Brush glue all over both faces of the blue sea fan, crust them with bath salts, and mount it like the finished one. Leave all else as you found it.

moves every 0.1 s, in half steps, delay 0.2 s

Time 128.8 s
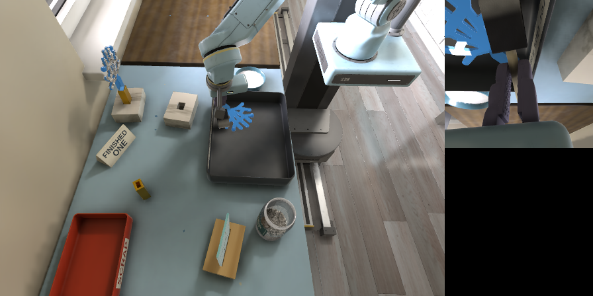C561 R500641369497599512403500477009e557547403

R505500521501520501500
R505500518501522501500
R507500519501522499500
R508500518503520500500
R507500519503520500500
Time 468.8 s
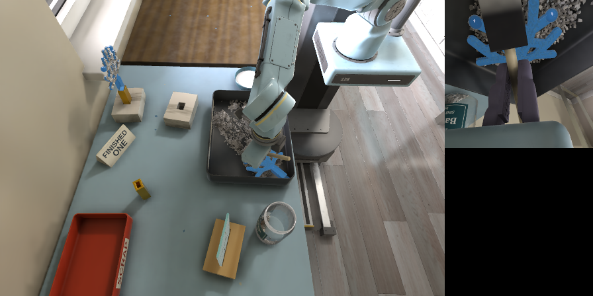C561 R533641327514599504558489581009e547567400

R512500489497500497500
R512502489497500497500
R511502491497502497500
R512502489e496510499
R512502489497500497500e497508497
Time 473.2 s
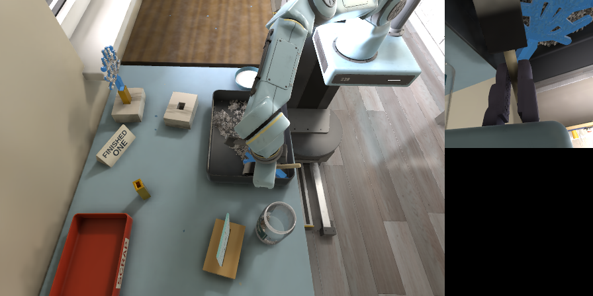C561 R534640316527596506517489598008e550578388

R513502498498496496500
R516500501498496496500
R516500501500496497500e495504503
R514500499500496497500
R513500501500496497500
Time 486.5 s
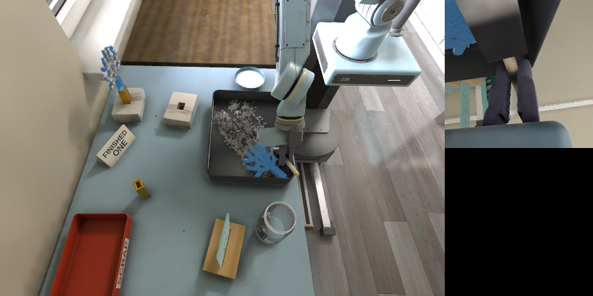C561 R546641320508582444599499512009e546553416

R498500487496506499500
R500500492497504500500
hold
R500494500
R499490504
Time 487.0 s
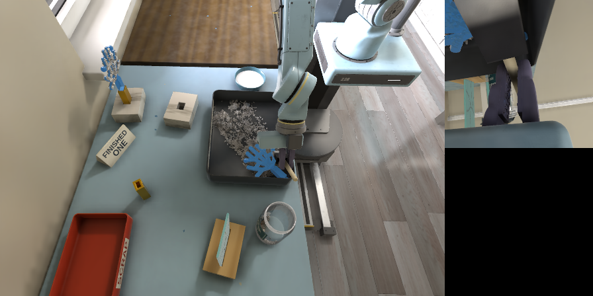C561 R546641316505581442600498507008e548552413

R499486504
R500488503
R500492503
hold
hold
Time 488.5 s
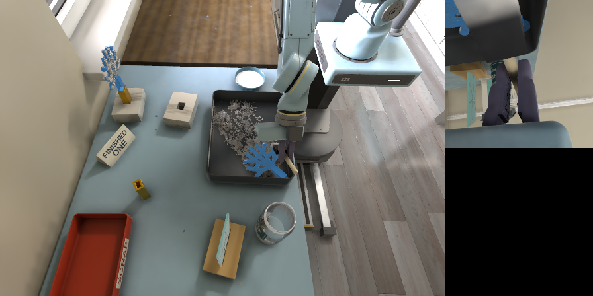C561 R542633321506585447599500511008e548549418

R439490593516464503500
R435498600514458505500
R433500606514454505500e473528570
R431502607516454506500e479524559
R431506607515454508500
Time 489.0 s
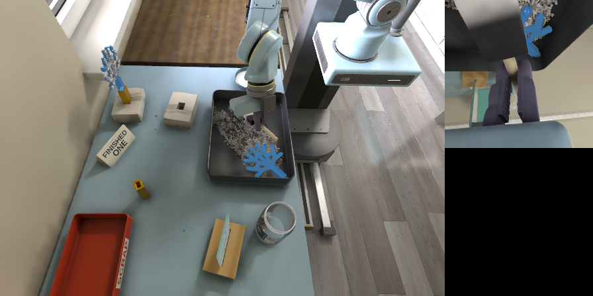C561 R528631343516591462592501540008e541553434

R430508606513454509500
R430508606512454511500
R430508606511454512500
R428512608511454512500
R427514606509454514500e496512537
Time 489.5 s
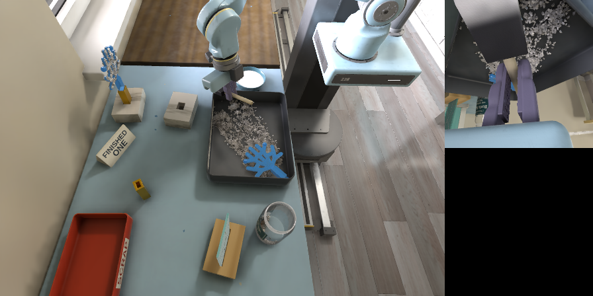C561 R507632375520597483563501577008e537558450

R428514605508454515500e495514539
R430516603506456514500e496512537
R432522597506458514500e496514534
R438528587504462514500e496518531
R450536568502470513500e495522527
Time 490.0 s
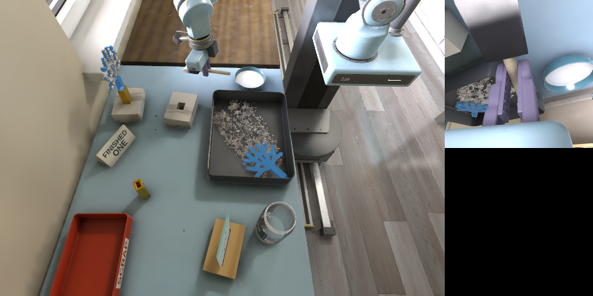C561 R487637403511599497527500596008e536561460

R465546549502480510500e490530523
R479552527502490507500
R490552515502496504500
R496540504
R499530501500500503500
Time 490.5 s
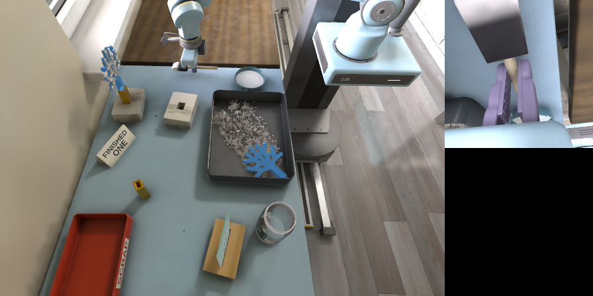C561 R478648415504600499510500599008e534567465

R500516500
R500506500
R500502500
hold
hold
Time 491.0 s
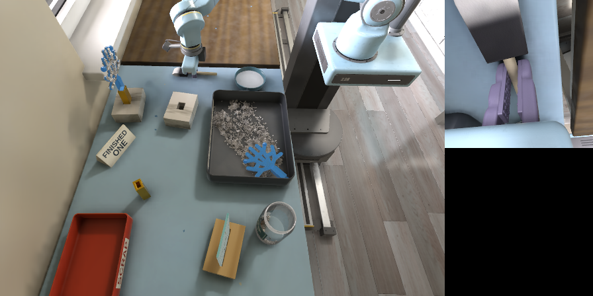C561 R478653415502600500510500599008e533571465

R500500500500500500513
hold
hold
hold
hold
hold
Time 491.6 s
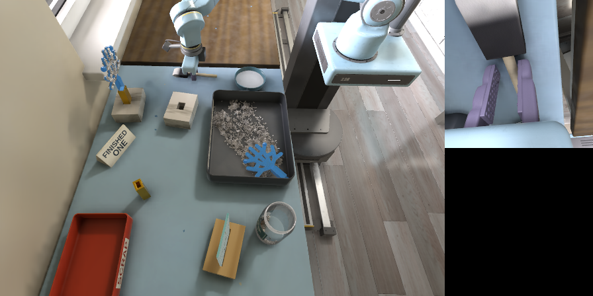C561 R478653415502600500510500599022e533571465

R501500501500500500504
hold
R500500503
R500500506
R500496506
R500486503
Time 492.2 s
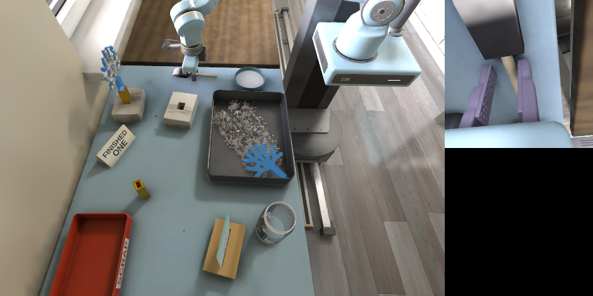C561 R478653416502600500510500599026e533571465

R500474500
R501460499
R502450491e511474499
R509442478500498503500e514468496
R519444463500496508526
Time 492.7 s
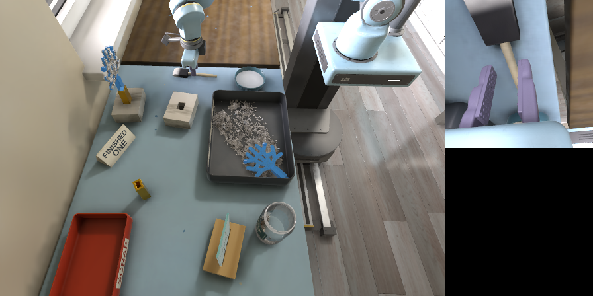C561 R478645416502600500510500599026e535566465

R531448442502492513500
R539456423502490515540
R546464407501488514539
R552468399499488513500e514468451
R555470396499488510500e511474448
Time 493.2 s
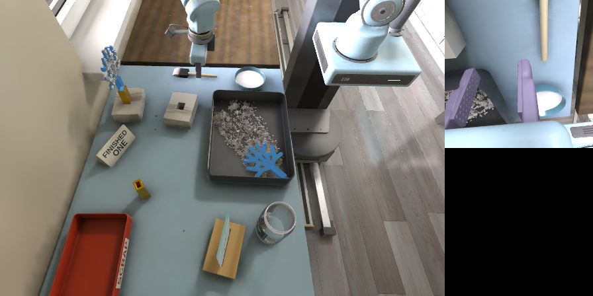C561 R486633401492600501504500600052e539556461

R555472399499488507500e509480441
R554474398500488506500e509484436
R554478401500488503500e509490433
R555480399500488503500e510492431
R555482396499488504500e513496428
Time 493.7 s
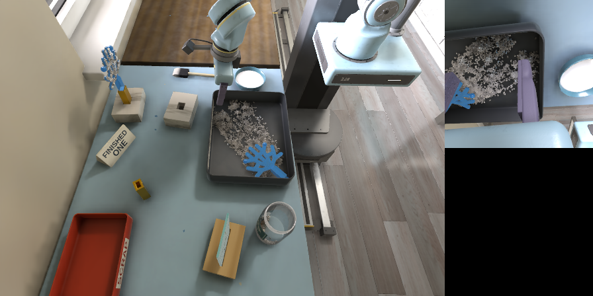C561 R502625371484599499491500600072e543548442

R554486398498488509500e516496428
R552490399498488514500e521496428
R552490396496488520500e525494426
R551492398495488527500e531492426
R551494395492486536500e538490421
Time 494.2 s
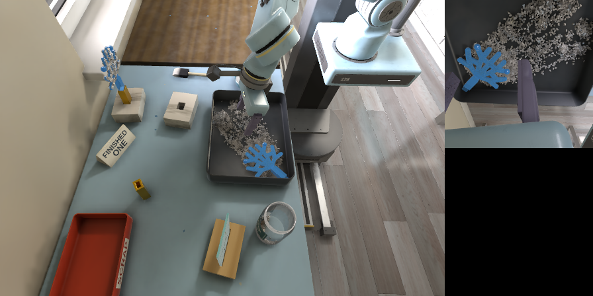C561 R516621346476597495481500598072e547547426

R548496395488486543500e546490421
R546498397485488553500e555492415
R544498400481490561500e561498410
R544496403480488565500e567506407
R540494410478488566500e567518407
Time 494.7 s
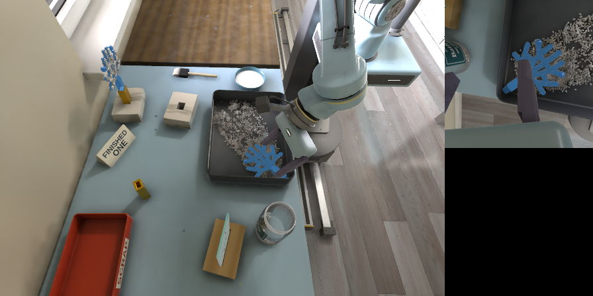C561 R529620318441579481470500595072e559545404

R536494417477490565500e565530408
R534496429478492558500
R525496450483494544500
R514496469489496528500
R503498487495498514500e521508479
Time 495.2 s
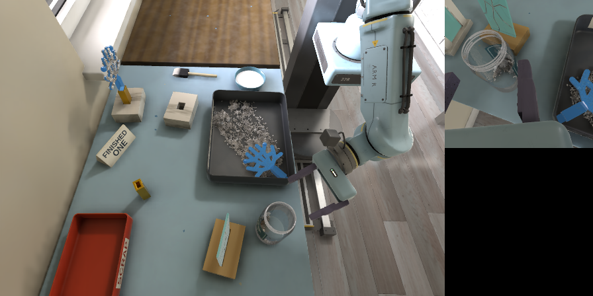C561 R541618295412528462461501592072e579552376

hold
hold
hold
hold
R494504498
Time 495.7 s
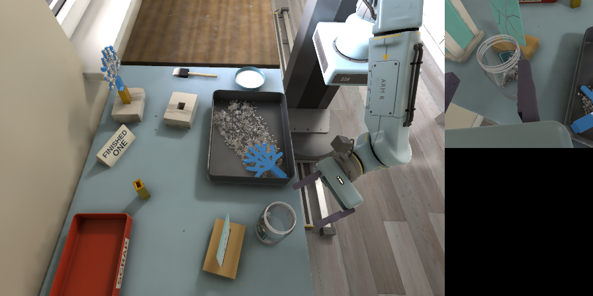C561 R541618293410521461460500592072e582554374

R486510495e502506494
R473516492e504512490
R465520488e495520490
R462520485
R464516487
R468512488
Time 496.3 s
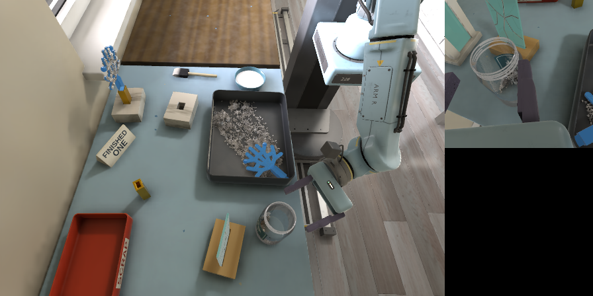C561 R536621291410521461460500592072e582556372

R472510489500500500495
R481506488
R490502491500498500496
R497502495
R500502497500500500500
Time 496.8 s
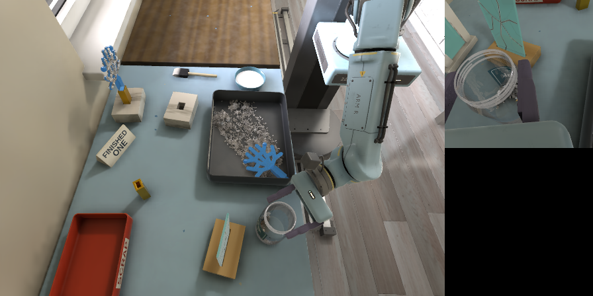C561 R528624287410522461460500592065e578563370

hold
hold
R500498500500500500460
R501498499500500500460
R500500500500500500490
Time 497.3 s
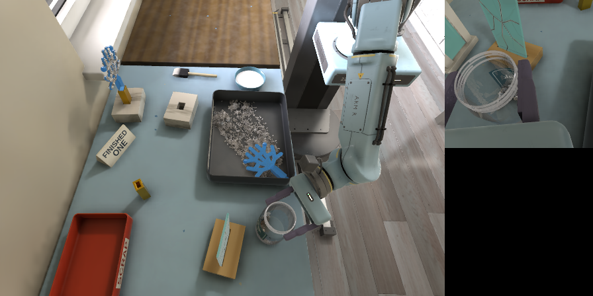C561 R528625287410522461460500592063e578563370

R500502500500500500490
R500502500500500500490
hold
hold
hold
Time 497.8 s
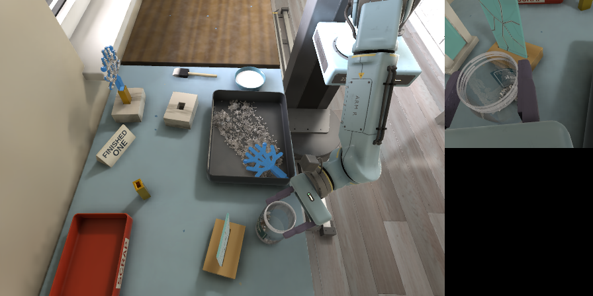C561 R528625286410521461460500592061e578563370

hold
hold
hold
hold
hold
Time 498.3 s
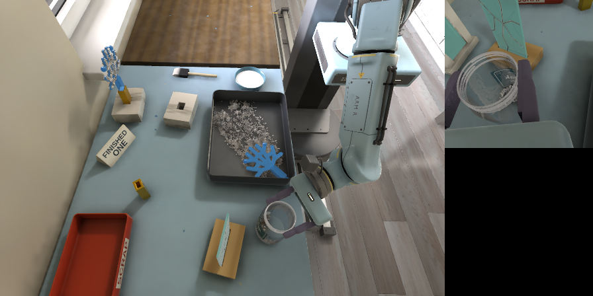C561 R528625286410521461460500592060e578563370

hold
hold
R500496500
R500488500
R500472503501500499500
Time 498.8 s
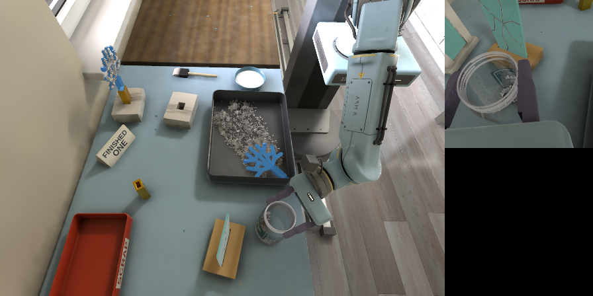C561 R528625286410521461460500592060e578563370

R500460506501502496500e498472517
R505448515502508489500e499462526
R510446525503512481500
R514454539504518471500
R516466551506522463500
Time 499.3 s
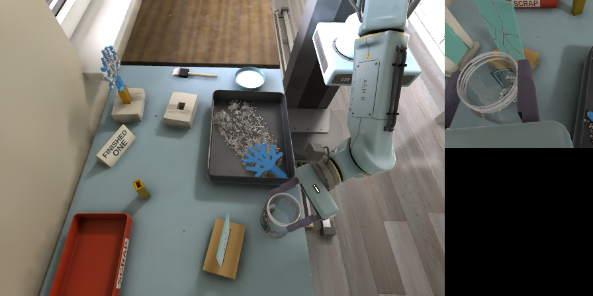C561 R529613290411530466465501594060e579554375

R521482561507526456500
R524494564504528453500e481468542
R522508565501530450500
R519516565500530449500
R521520564497530449500
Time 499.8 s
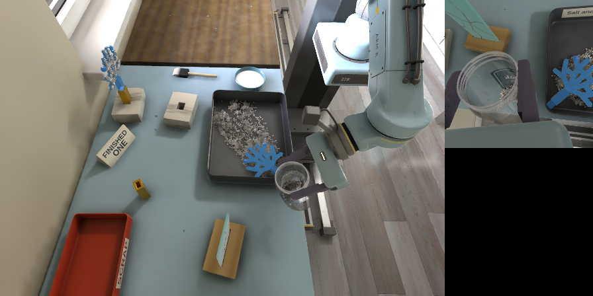C561 R534609306425565488489506599060e575544386

R521524564496528451500
R516530563493528451500e451502552
R515534559490530451500e444510557
R513536552487530451500e441516557
R512538543484530451500
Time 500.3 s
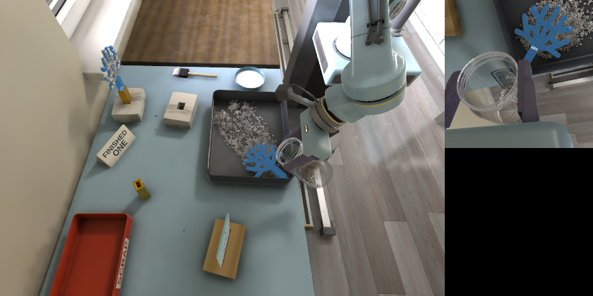C561 R539616322460591499518509598060e564542400

R507540531482530451500
R505540518479530454500
R502536507478530456500
R500532503476528457500
R499530499472528459500e441564557
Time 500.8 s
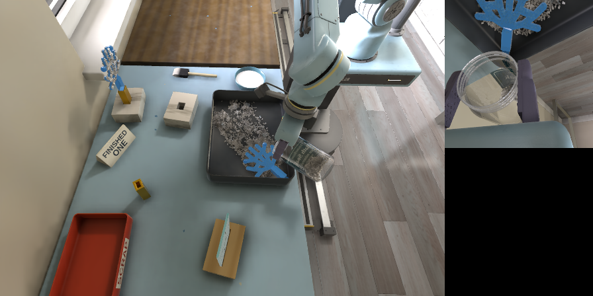C561 R542625329497599489545511588060e552548411

R499526499469528462500e443568561
R499522499473524468500
R501518499479520473500
R501512499485514481500
R500508500489510488500
